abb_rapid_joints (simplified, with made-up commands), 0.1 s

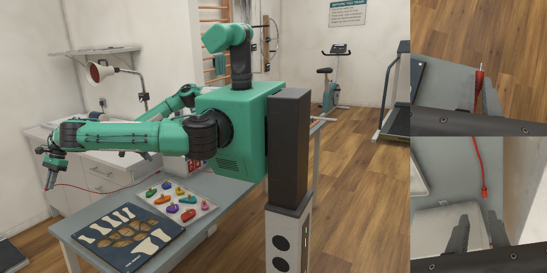R joints 92 2 -123 56 -86 90 -31, 701 -104 122, -4 -50 -86, 100 -9 0, 28. L joints 94 27 -114 54 79 -87 118, 777 397 192, 0 49 -87, 100 0 1, 11. Torso joints 715. Base. Camera -407 905 747, 54 -77 -34, -83 -55 -8
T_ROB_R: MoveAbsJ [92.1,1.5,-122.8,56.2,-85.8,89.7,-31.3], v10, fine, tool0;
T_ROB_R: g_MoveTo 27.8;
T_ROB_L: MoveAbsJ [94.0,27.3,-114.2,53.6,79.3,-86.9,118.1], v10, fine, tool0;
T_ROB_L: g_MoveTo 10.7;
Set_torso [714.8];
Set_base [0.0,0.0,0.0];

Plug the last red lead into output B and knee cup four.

T_ROB_R: MoveAbsJ [89.5,0.5,-123.5,53.7,-86.8,88.2,-31.0], v150, fine, tool0;
T_ROB_L: MoveAbsJ [96.8,27.8,-112.7,54.2,79.4,-90.2,116.5], v300, fine, tool0;
T_ROB_L: g_MoveTo 0.0;
